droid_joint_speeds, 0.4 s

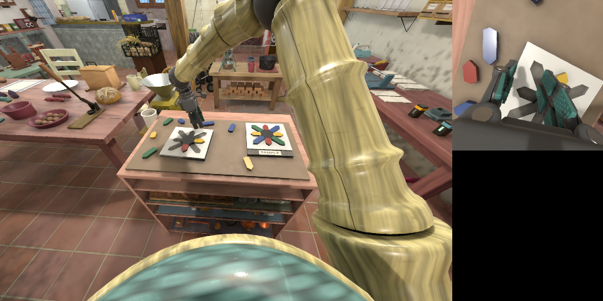R joints 131 -3 32 81 144 66 141, 808 29 97, -4 -22 -98, -99 12 1, 46. Torso joints 542. Head -9 45. Camera 131 -13 553, 70 -11 -71, -15 -99 0

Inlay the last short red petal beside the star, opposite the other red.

[-0.42, -0.28, -0.05, -0.84, -0.42, 0.56, -0.46, 0.59, 0.003, 0.00, 0.00]
